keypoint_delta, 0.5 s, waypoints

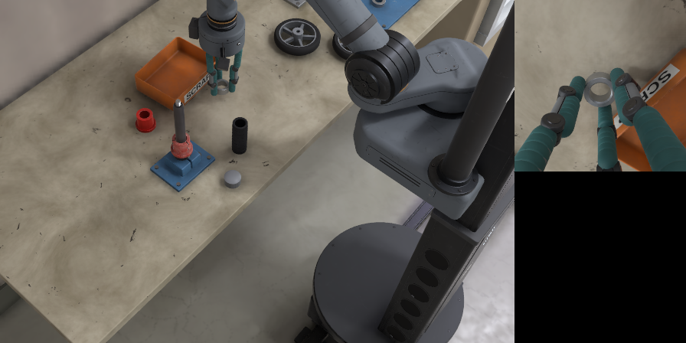R -32 1229 1105, 0 100 0, -69 0 -73, 34. Base. Camera 2064, 3 82 57, 100 -4 0

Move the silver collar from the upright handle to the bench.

R504539508490499493506500509
